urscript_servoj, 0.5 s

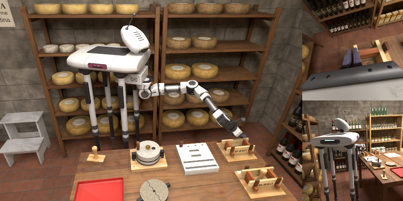R joints -13 100 106 75 129 74 -93, 970 -176 102, 73 28 -62, 35 -94 0, 7. Torso joints 599. Base. Camera 579 -1317 951, -19 85 -50, 97 22 1
servoj([-0.2247, 1.7435, 1.8521, 1.3036, 2.2507, 1.2948, -1.6316])
rq_move(239)
set_torso([0.599])
set_base([0.000, 0.000, 0.0000])

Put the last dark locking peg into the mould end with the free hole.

servoj([-0.2267, 1.7455, 1.8476, 1.3026, 2.2422, 1.2933, -1.6248])
rq_move(212)
set_base([0.000, 0.000, 0.0001])
